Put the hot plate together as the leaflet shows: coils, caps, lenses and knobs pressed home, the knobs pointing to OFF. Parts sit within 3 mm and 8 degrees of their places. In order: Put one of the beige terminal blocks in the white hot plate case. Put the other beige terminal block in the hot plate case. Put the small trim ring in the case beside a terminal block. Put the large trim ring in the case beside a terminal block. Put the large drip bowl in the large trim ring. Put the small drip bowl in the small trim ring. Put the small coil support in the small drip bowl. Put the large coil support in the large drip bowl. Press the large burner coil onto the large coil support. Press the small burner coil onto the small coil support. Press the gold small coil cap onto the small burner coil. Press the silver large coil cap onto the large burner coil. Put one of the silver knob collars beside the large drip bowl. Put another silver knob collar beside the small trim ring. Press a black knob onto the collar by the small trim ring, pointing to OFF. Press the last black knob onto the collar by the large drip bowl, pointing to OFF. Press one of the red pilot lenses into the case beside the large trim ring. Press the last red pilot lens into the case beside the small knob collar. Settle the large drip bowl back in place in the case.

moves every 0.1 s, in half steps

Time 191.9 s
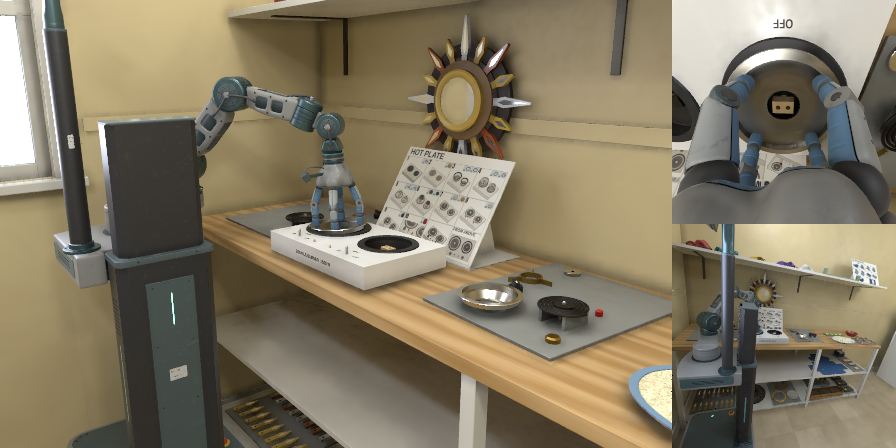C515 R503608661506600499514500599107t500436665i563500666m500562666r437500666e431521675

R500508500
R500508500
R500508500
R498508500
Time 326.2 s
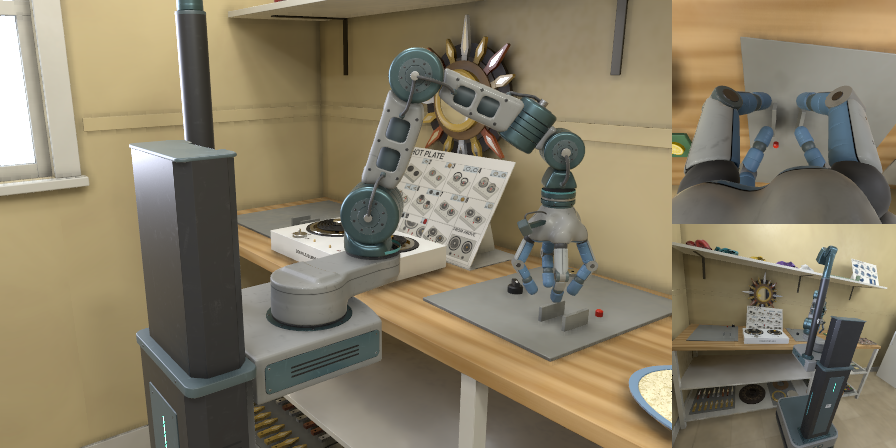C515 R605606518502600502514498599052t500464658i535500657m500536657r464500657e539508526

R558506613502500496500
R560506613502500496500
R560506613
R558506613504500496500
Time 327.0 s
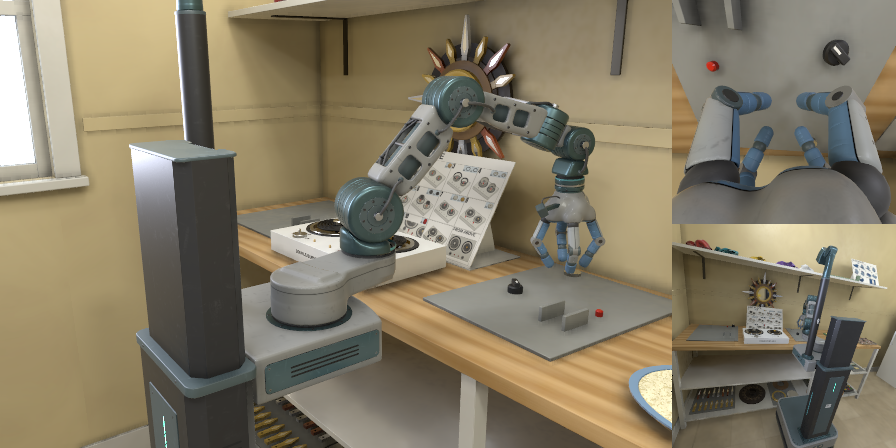C515 R630609567506600503514496599052t500464658i535500657m500536657r464500657e559521543

R560506611504500496500
R560508609502500496500
R553508599502500496500
R547508583504502496500
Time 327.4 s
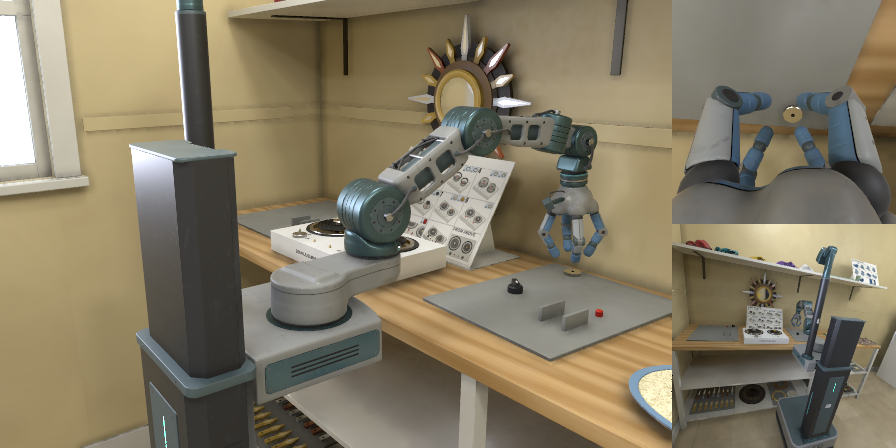C515 R641610589507600504514495599052t500464658i535500657m500536657r464500657e571536553

R537504559504502496500
R525504538502500496500
R512502520
hold
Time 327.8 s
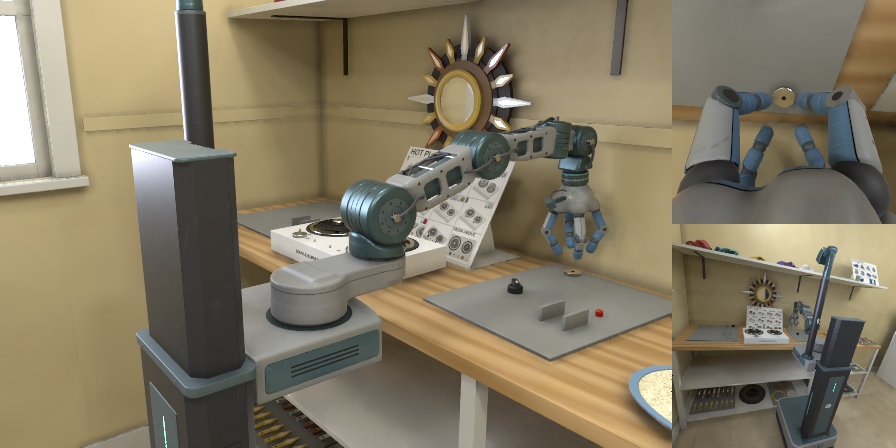C515 R645611596509599505514494599052t500464658i535500657m500536657r464500657e576549558

hold
R502498498
hold
hold
R500520498500500502500
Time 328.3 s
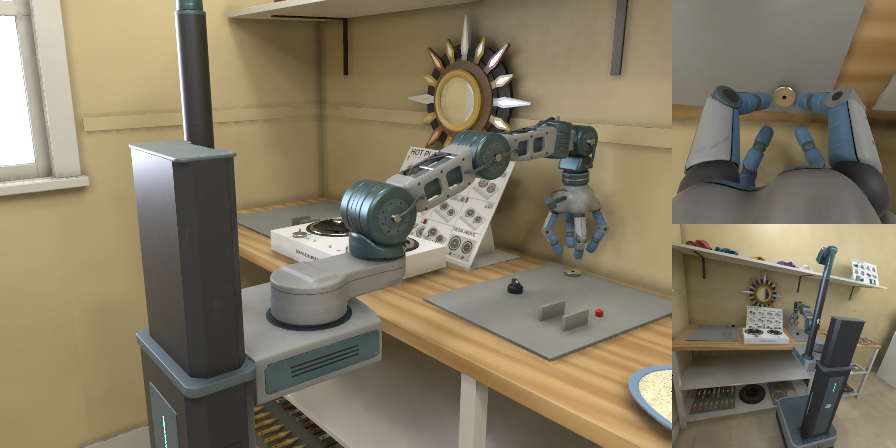C515 R646611596509599505515493599052t500464658i535500657m500536657r464500657e577549557

R500540500
R502550500
R500546500
R500534500
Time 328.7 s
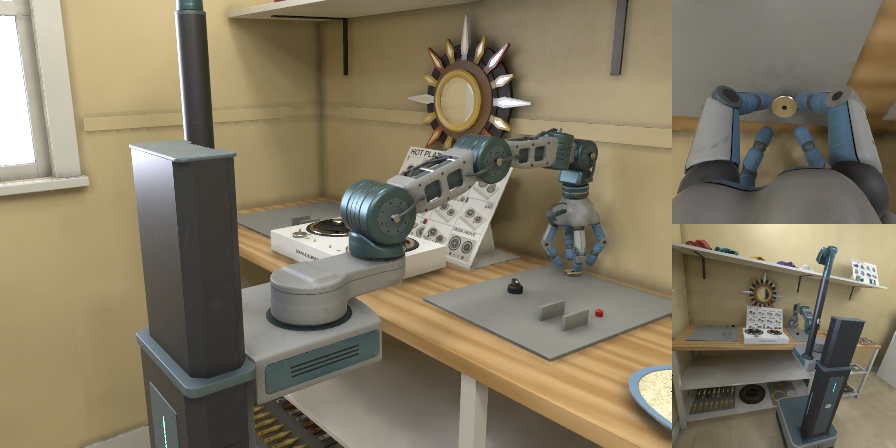C515 R646620596508600505515494599052t500464658i535500657m500536657r464500657e577551558

R500524500500500500500
R500514500
R500508500t500506500i494500500m500494500r506500500
Rt500512500i488500500m500488500r512500500
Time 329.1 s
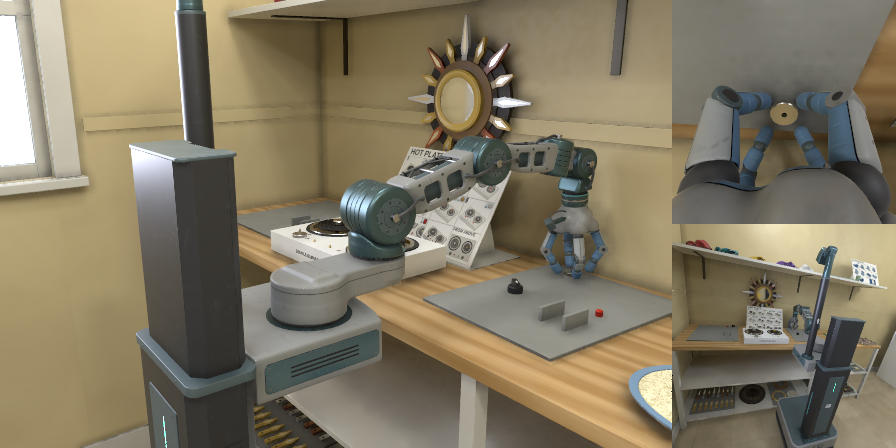C515 R646624596508600505515494599050t500465658i535500657m500535657r465500657e577552558

Rt500512500i488500500m500488500r512500500
Rt500512500i488500500m500488500r512500500
Rt500504499i494500498m500494498r506500498
Rt500504497i493500496m500493496r505500497
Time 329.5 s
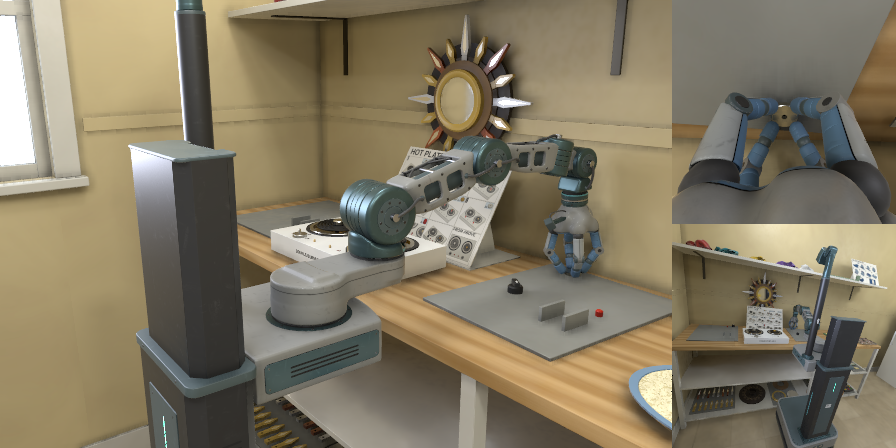C515 R646623596508600505515494599028t500477659i524500658m500524658r478500658e577552558

Rt500508496i489500495m500490496r507500497
Rt500507498i491500497m500492498
Rm500492498r508500498
Ri495500499m500491497r509500497
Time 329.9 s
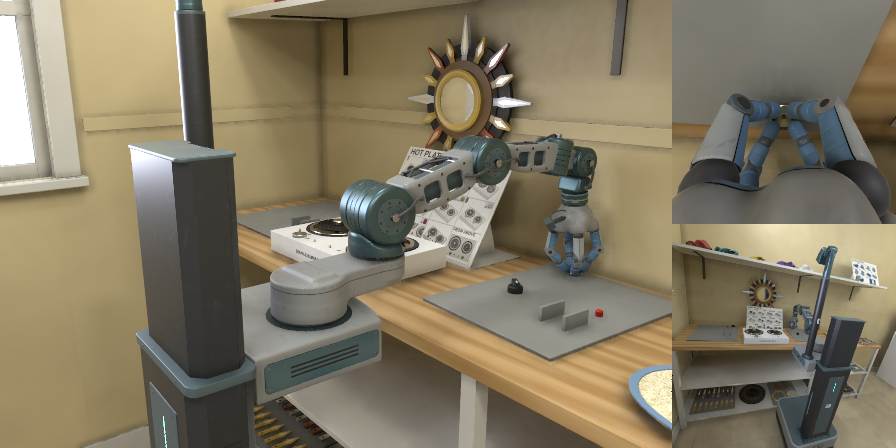C515 R646623596508600505515494599020t500482656i518500655m500521657r479500657e577552558

Rt500504499i494500498m500490496r510500496
Rt500505498i493500497m500489495r511500495
R500494500i492500496m500488494r512500494
R500474500t500506497i490500495m500486493r513500493
R488442496t500507497i489500495m500485493r515500493
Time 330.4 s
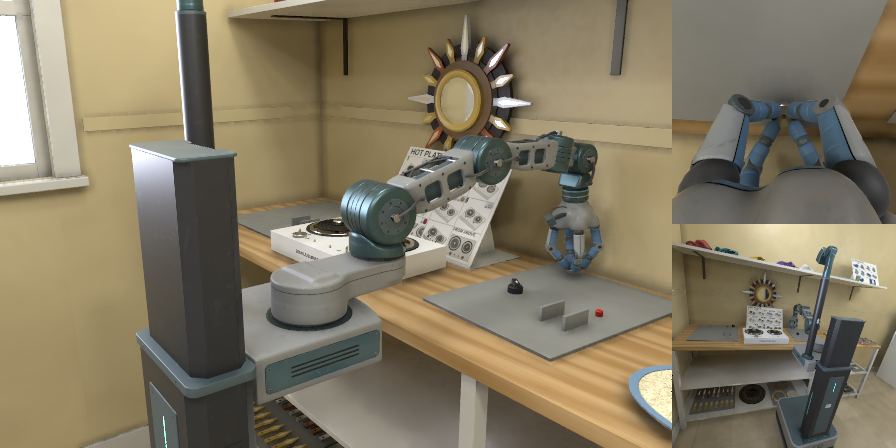C515 R646621596508600505515494599020t500482656i517500655m500521657r479500657e577551558

R466412488t500508496i488500494m500484492r516500492e462426499
R438408481t500509496i487500494m500483492r517500492e432402501
R410432475t500510495i486500493m500482491r518500491
R388458472i485500492m500481490r519500491
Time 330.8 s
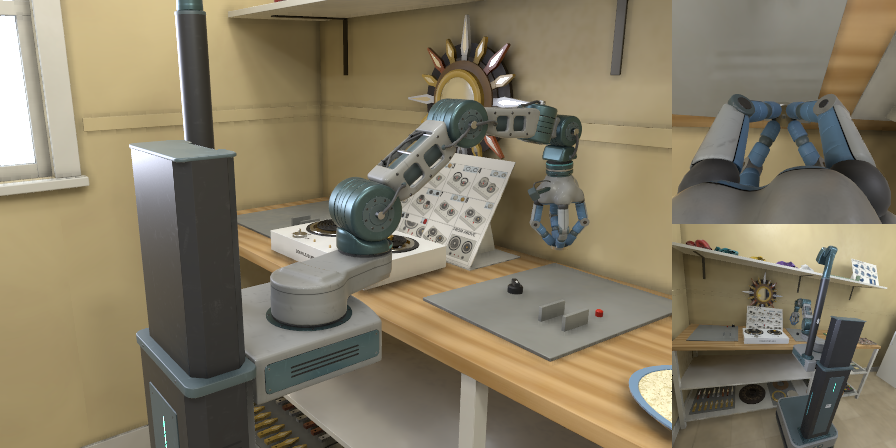C515 R631604592509599506515493599020t500482656i517500656m500521657r479500657e564532557

R378472470t500511494i484500491m500479489r520500489
R374482474t500512494i482500490m500478488r521500489
R372488478m500477488r522500488
R370492482t500513493i480500489m500476487r523500487
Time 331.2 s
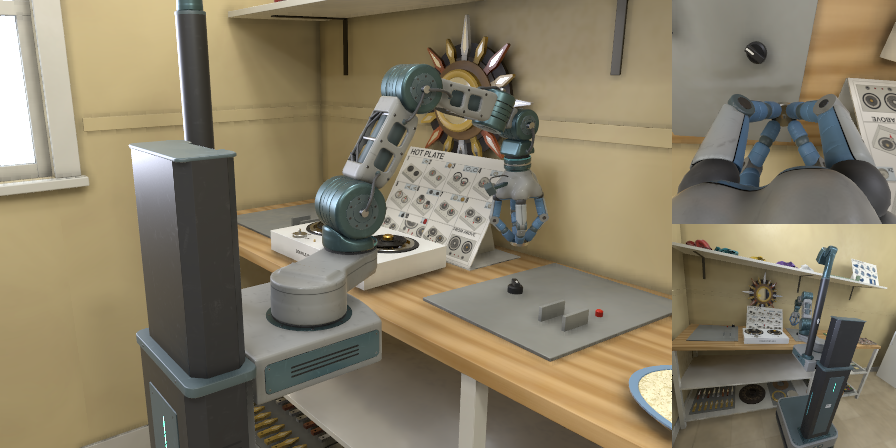C515 R605600587509599506514493599020t500482656i517500656m500521657r479500657e540515553

R370494486t500514492i479500488m500475486r524500486
R370496492t500515492i478500487m500474485r526500485
R370496496t500516491i477500486m500473484
R368498500i476500486m500472483r528500484
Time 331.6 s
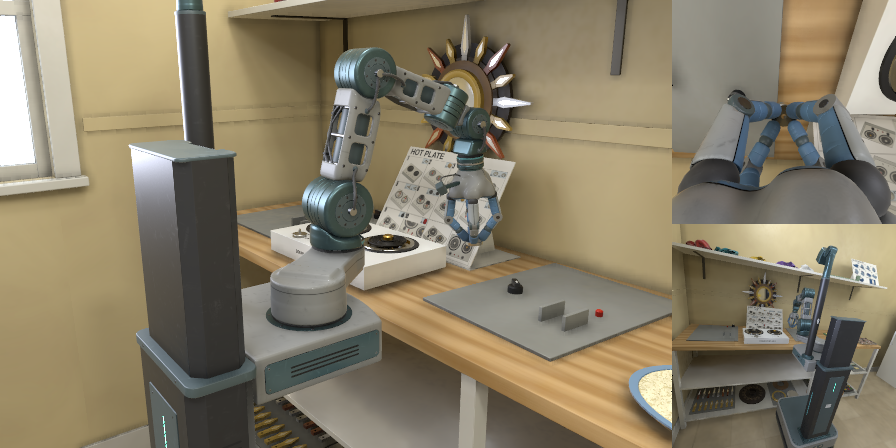C515 R581599585509599506514493599020t500482656i517500656m500521657r479500657e517507549

R370498506t500517491i475500485m500471483r528500483
R370500510
R370500514498500502500e404496481
R370500518e410498481
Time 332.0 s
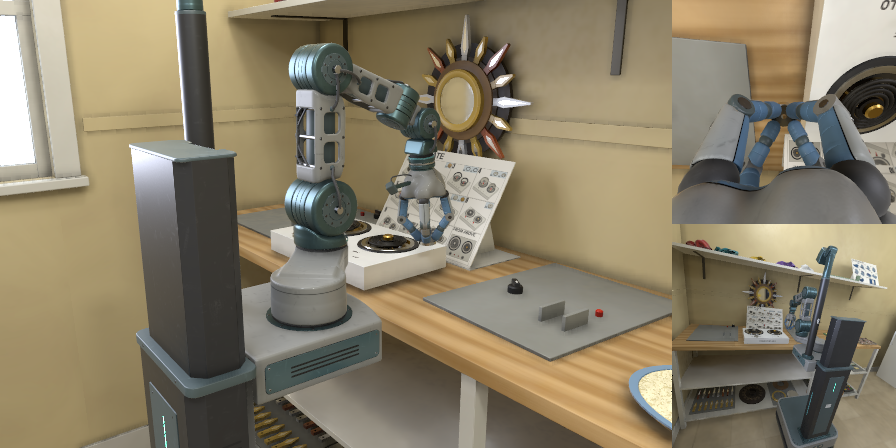C515 R554599587509599505515493599020t500482656i517500656m500521657r479500657e495505544

R372500524e418500479
R376502528e430502477
R376504532
R382504534
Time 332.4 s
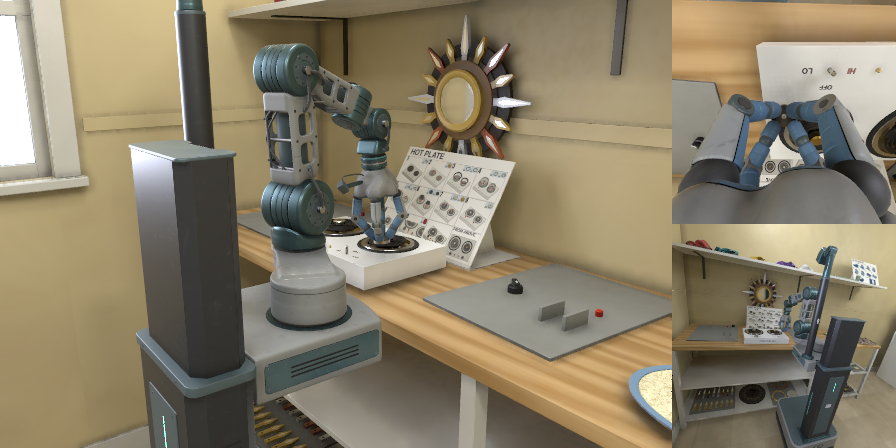C515 R524600594509599505515494599020t500482656i517500656m500521657r479500657e480505539

R396504531
R418506527
R444508521
R468506512
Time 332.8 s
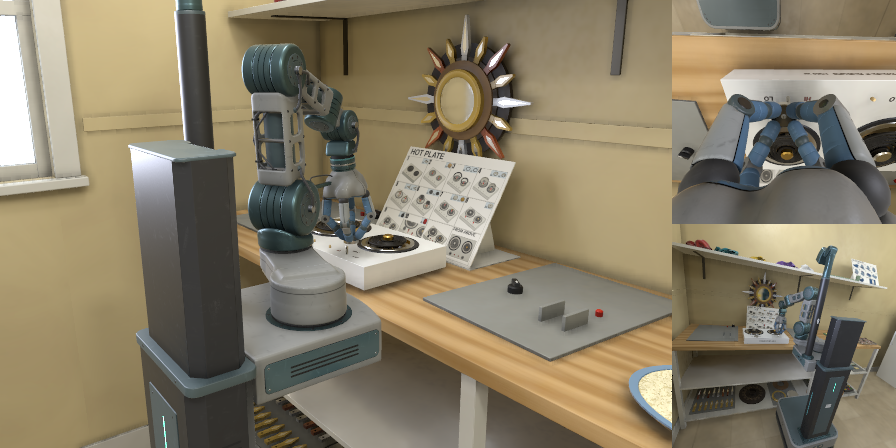C515 R509601599509600505515494599020t500482656i517500656m500521657r479500657e474505538

R486504506
hold
hold
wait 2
R500500498
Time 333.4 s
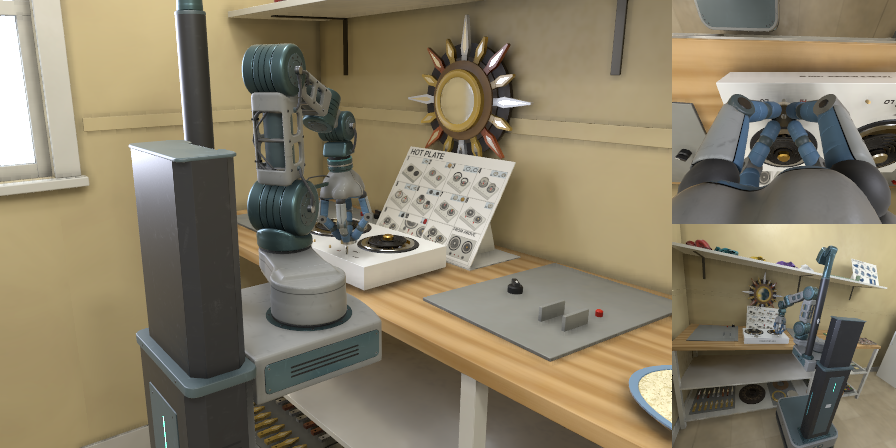C515 R508602599508600505515494599020t500482656i517500656m500521657r479500657e474505538

R498502496
R496504496
R496504496
R498506496
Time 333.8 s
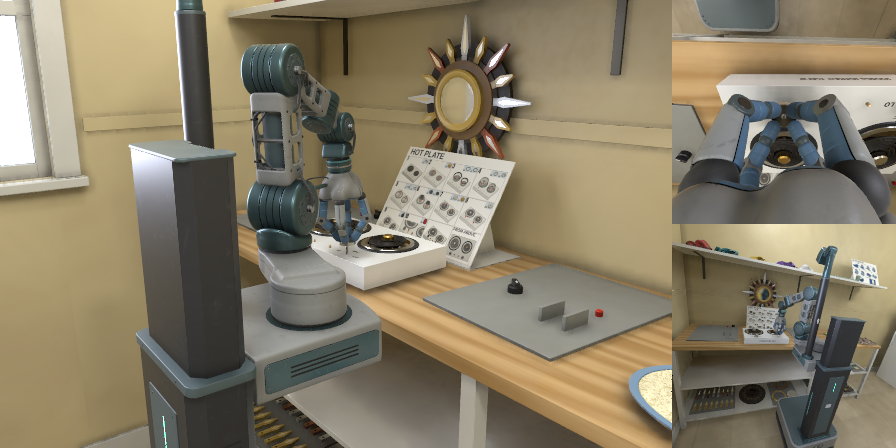C515 R507602598508600505514494599020t500482656i517500656m500521657r479500657e474505537

R500508498
R500510500
R500510500
R500508500
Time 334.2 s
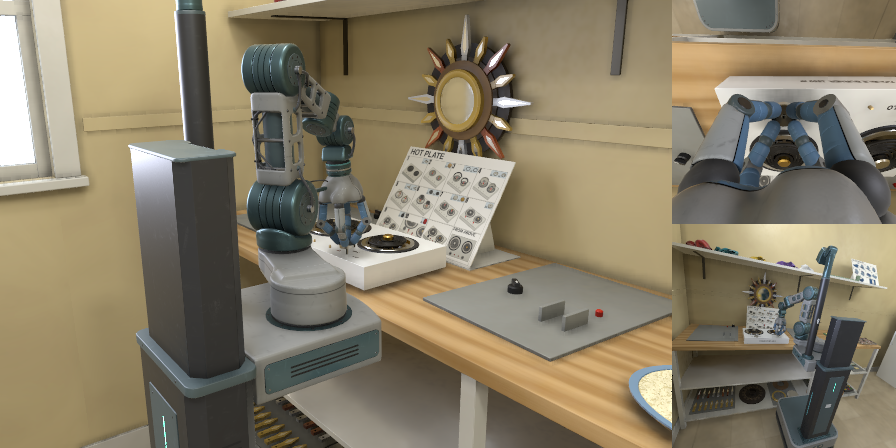C515 R507604598508600505514494599020t500482656i517500656m500521657r479500657e474505538

R502498500
hold
hold
hold
hold
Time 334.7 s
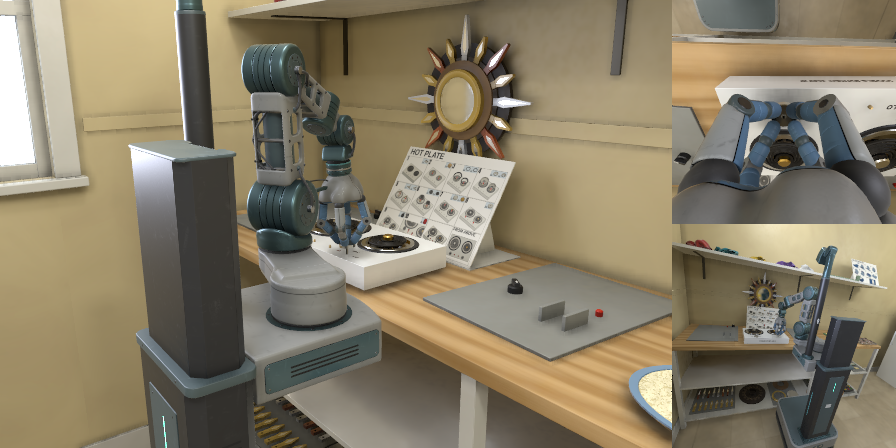C515 R507604598508600505514494599020t500482656i517500656m500521657r479500657e474505538

hold
R500498500
R500496502
hold
R500504500
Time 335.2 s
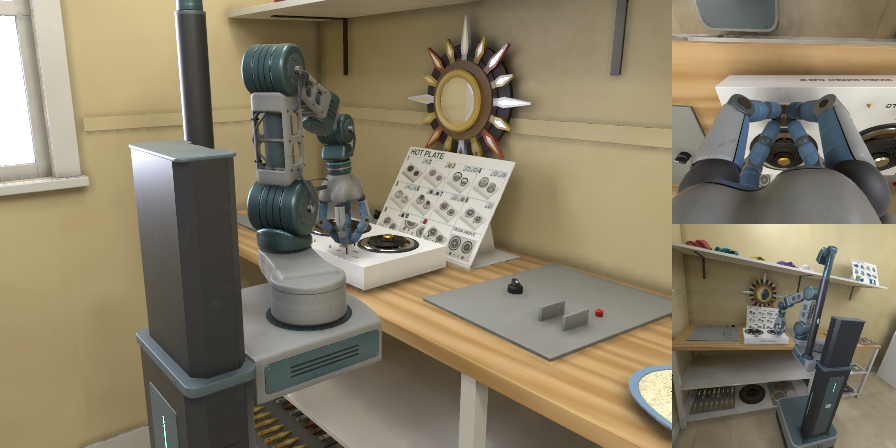C515 R507603599508600505515494599020t500482656i517500656m500521657r479500657e474505538

R500508500
R500510500
R500500500
hold
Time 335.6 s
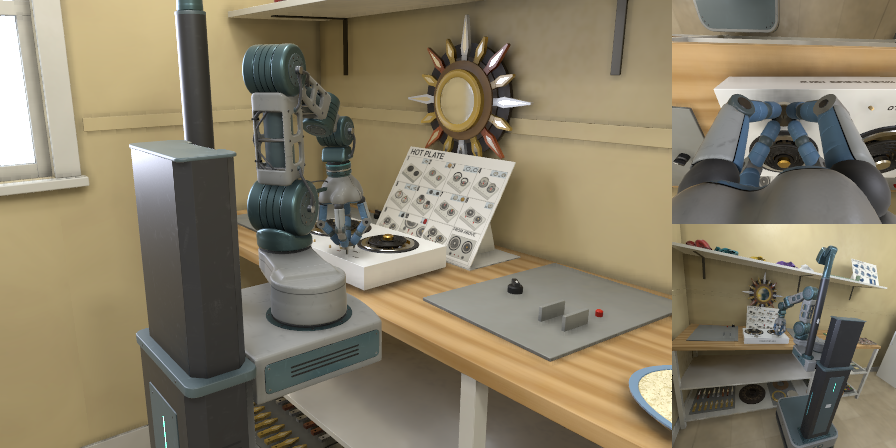C515 R507604598508600505515494599020t500482656i517500656m500521657r479500657e474505538

hold
hold
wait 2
R502498500
R502496498
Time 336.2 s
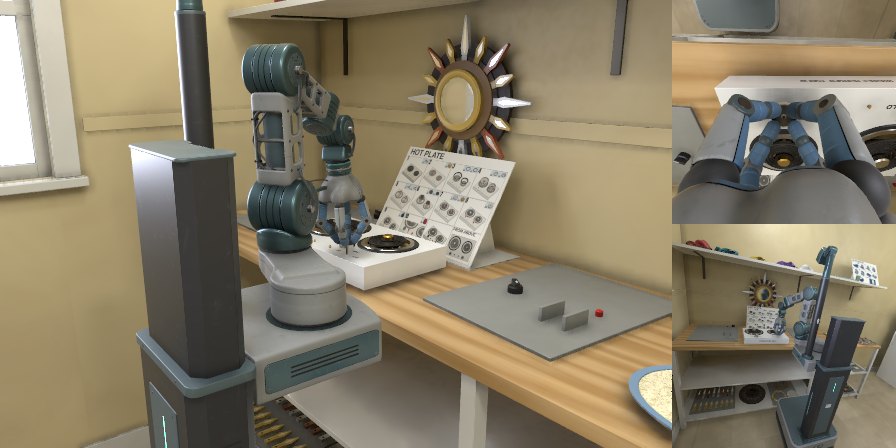C515 R507604598508600505514494599020t500482656i517500656m500521657r479500657e474505538

hold
R500502498
R500508498
R500510500
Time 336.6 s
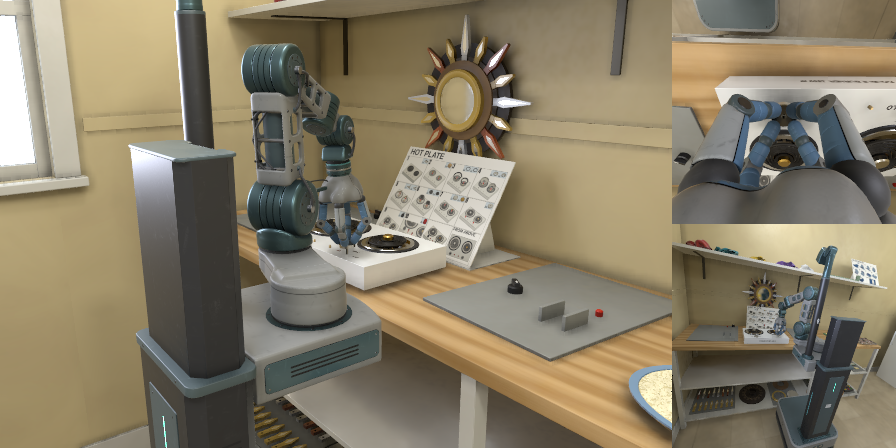C515 R507604598508600505514494599020t500482656i517500656m500521657r479500657e474505538

R500498500
R500494500
hold
hold
hold
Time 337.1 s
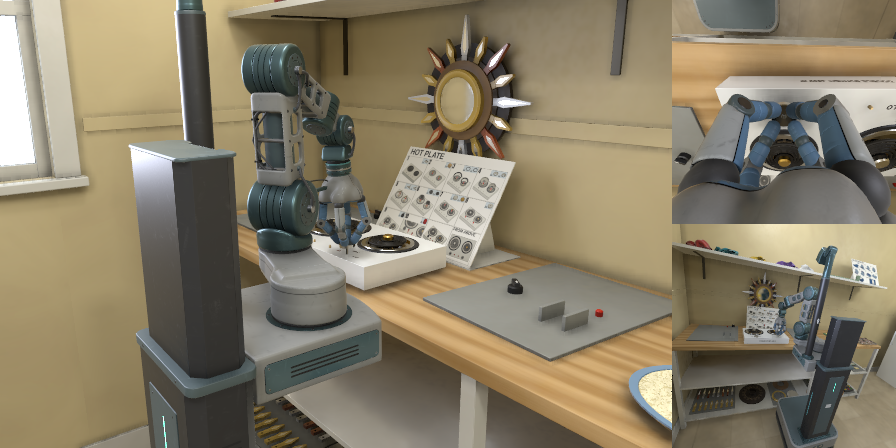C515 R507604598508600505515494599020t500482656i517500656m500521657r479500657e474505538

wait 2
R500502500
R500504500
R500506498
hold
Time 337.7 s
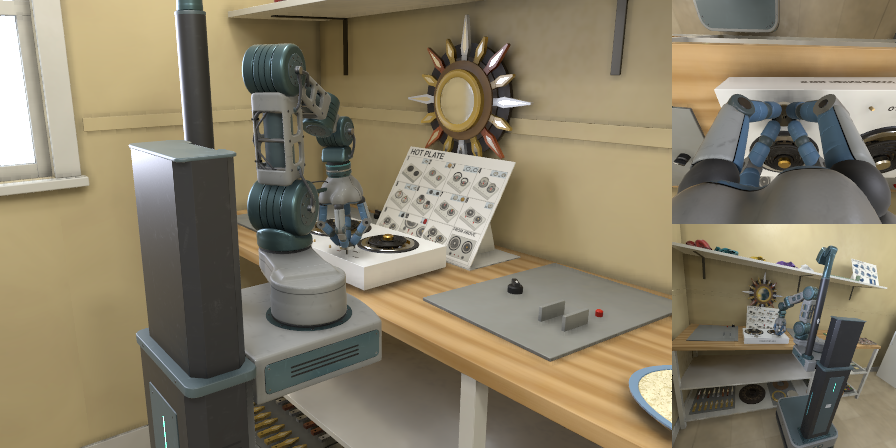C515 R507605598508600505514494599020t500482656i517500656m500521657r479500657e474505538

R502504500
R502506500
R500506500
R500506500
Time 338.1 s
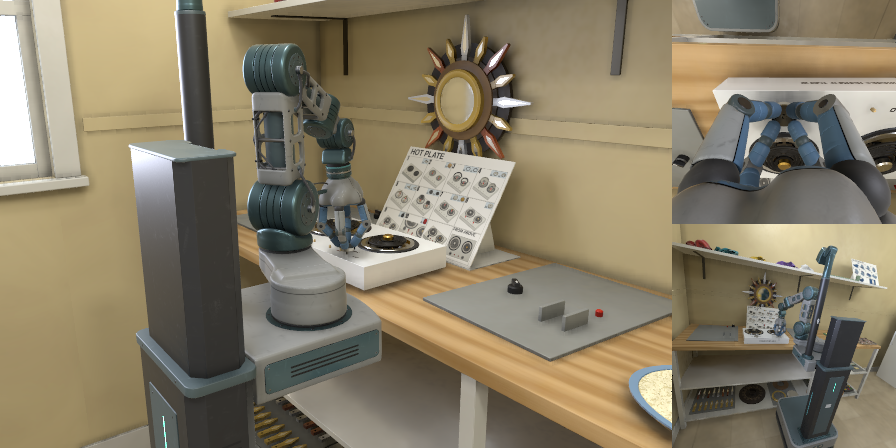C515 R507606598508600505515494599020t500482656i517500656m500521657r479500657e474505539

hold
R500504500
R500506498
R500506498
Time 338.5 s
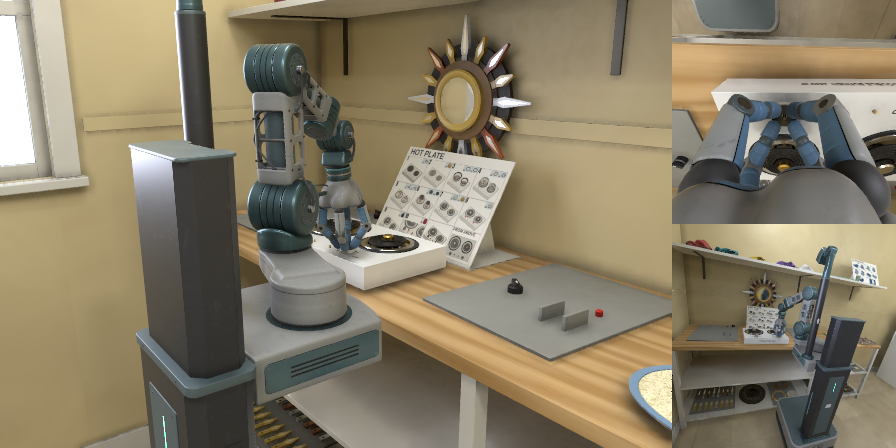C515 R507607598508600505514494599020t500482656i517500656m500521657r479500657e475505539

R502504500
R502504500
R500506500
R500506500
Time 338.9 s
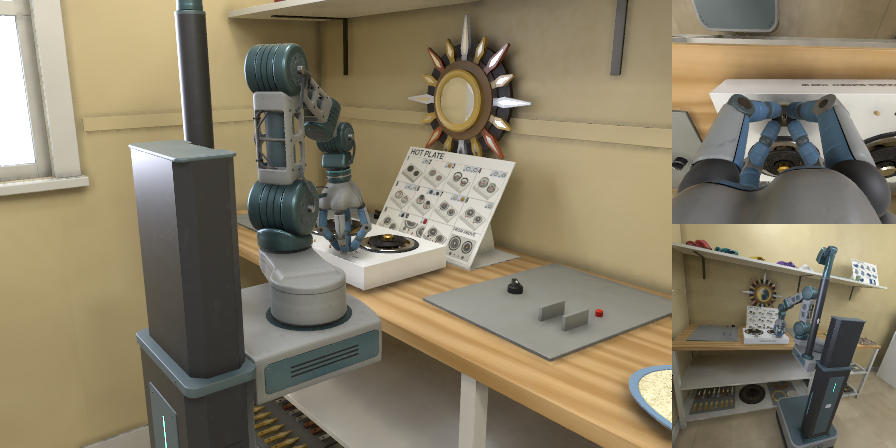C515 R507608598508600505515494599020t500482656i517500656m500521657r479500657e475505540

R500504500
R500504500
R500504498
R500506498
hold
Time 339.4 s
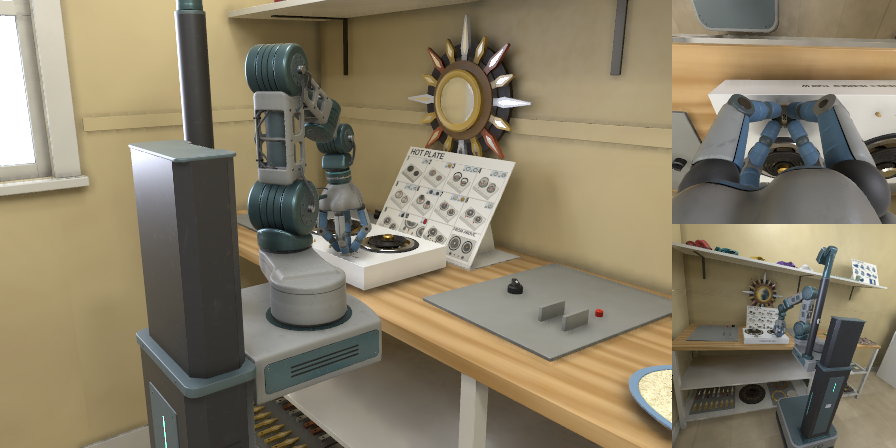C515 R507608598508600505514494599020t500482656i517500656m500521657r479500657e475505540

hold
R500504500
R502502500
R502500498
R500500498
R500498498
hold
R500502498
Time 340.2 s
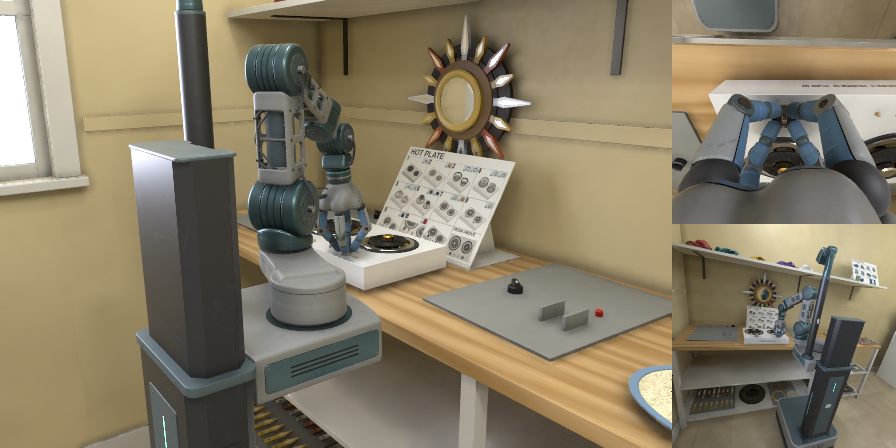C515 R507608598508600505514494599020t500482656i517500656m500521657r479500657e475505540

R500504498
R500506498
hold
R500506496
R498504498
R498502500
hold
R500498500
R500500502
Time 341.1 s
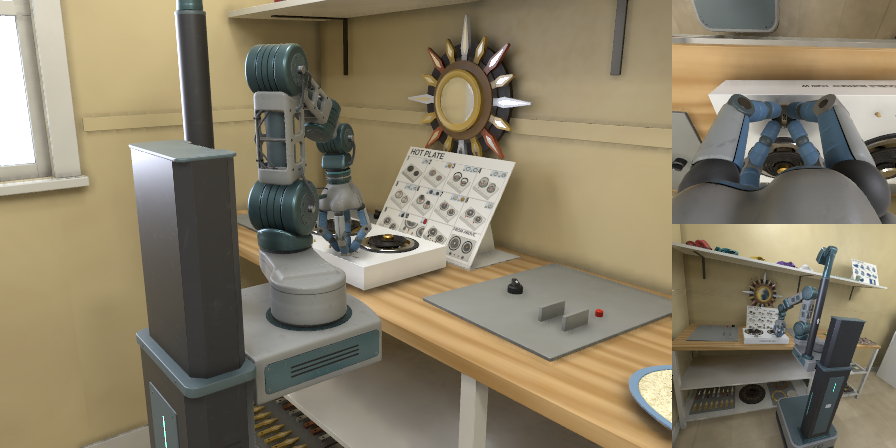C515 R507608598508600505515494599020t500482656i517500656m500521657r479500657e475505540

hold
R502496502
R504498500
R504502500
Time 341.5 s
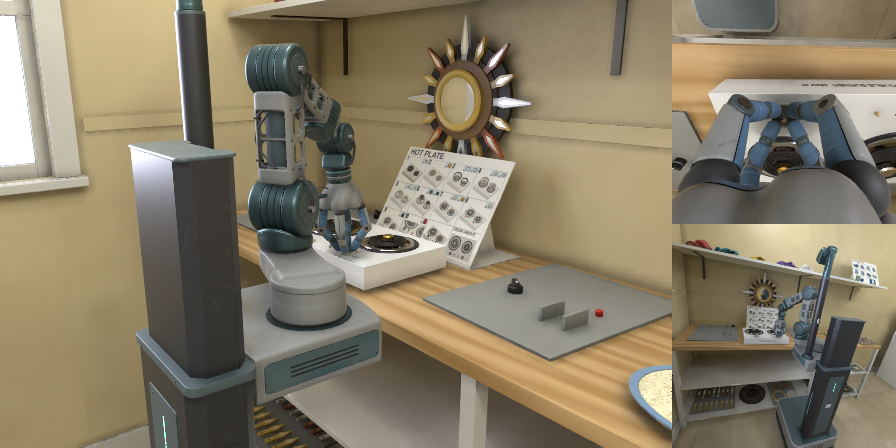C515 R507608598508600505514494599020t500482656i517500656m500521657r479500657e475505540

R502504500
R502506500
R502506500
R504506502
R504504500
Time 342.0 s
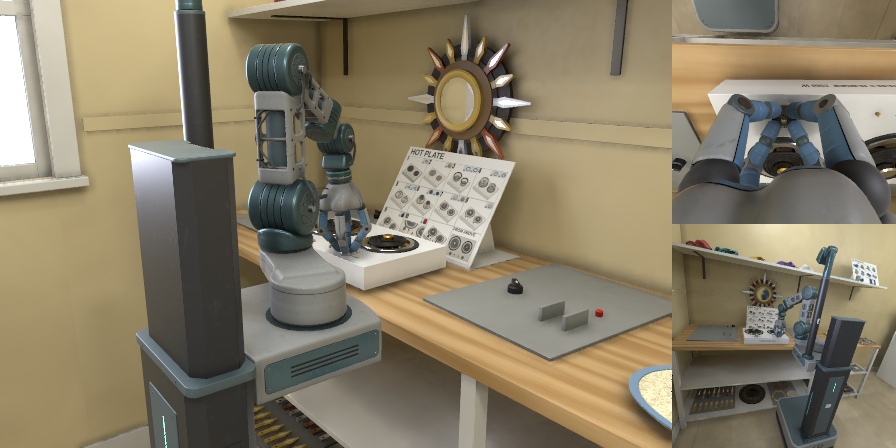C515 R507609598508600505514494599020t500482656i517500656m500521657r479500657e476505541

R504502498
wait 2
R502504498
hold
R500506498
R502506498
R502502494
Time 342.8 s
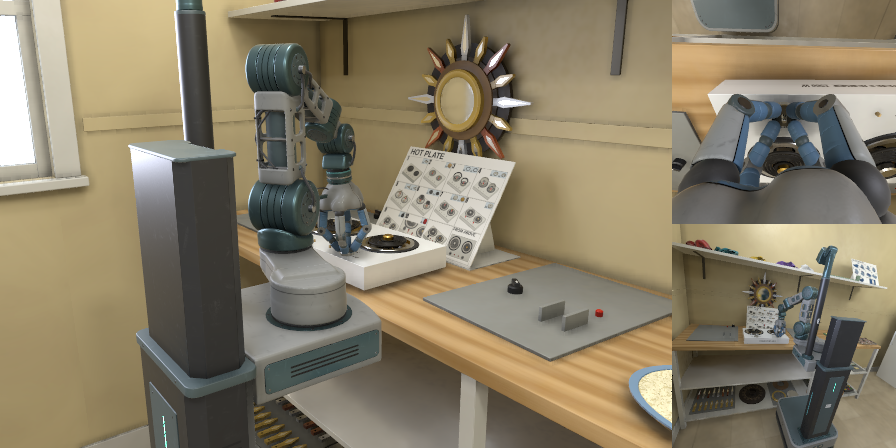C515 R507608598508600505514494599020t500482656i517500656m500521657r479500657e476505540

hold
R502502494
R500500494
R500500496
R500504498
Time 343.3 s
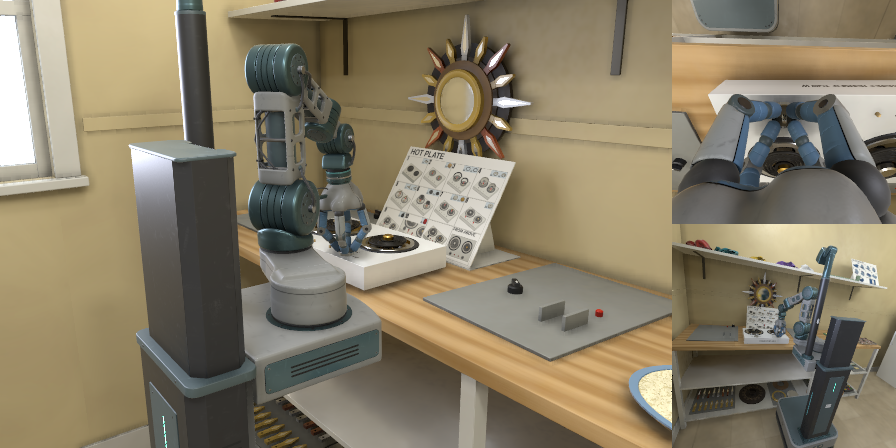C515 R507608598508600505514493599020t500482656i517500656m500521657r479500657e475505540

R500506498
R500506498498500500500
R500508498
R498506496
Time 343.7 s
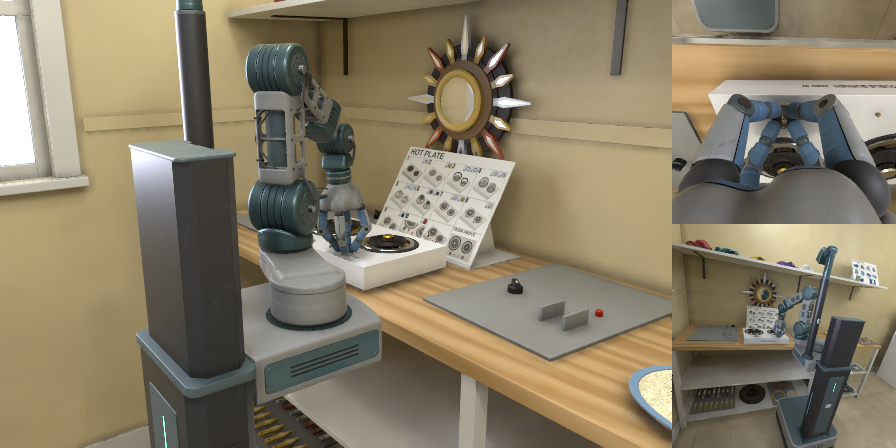C515 R507609598508600505514494599020t500482656i517500656m500521657r480500657e476505540

R496504496
R498504498
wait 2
R500506498
hold
R498506498
R496504500
R494502500
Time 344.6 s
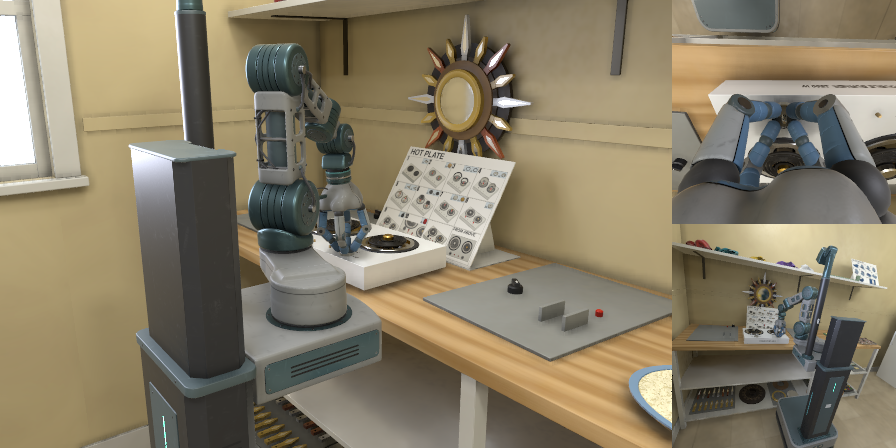C515 R507609598508600505515494599020t500482656i517500656m500521657r479500657e475505540

hold
R496500500
R498500500
R498504500
hold
R500506500
R500508500
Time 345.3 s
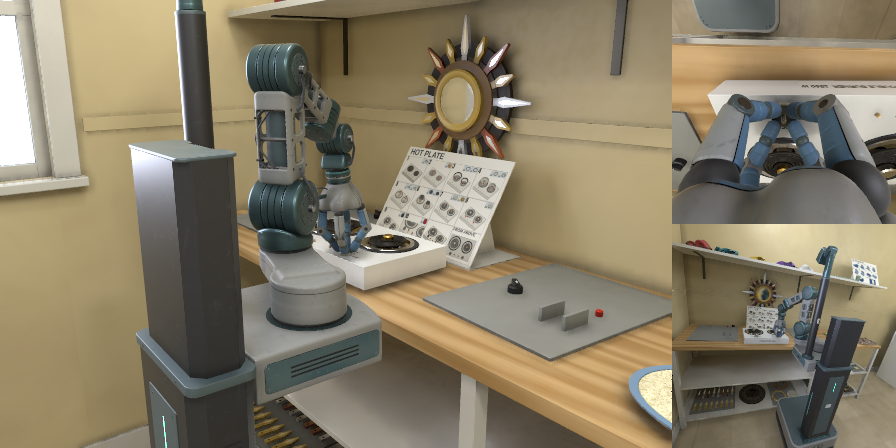C515 R507609598508600505514494599020t500482656i517500656m500521657r479500657e476505540

R498506502
R500504504
hold
R500502504
R502500502
hold
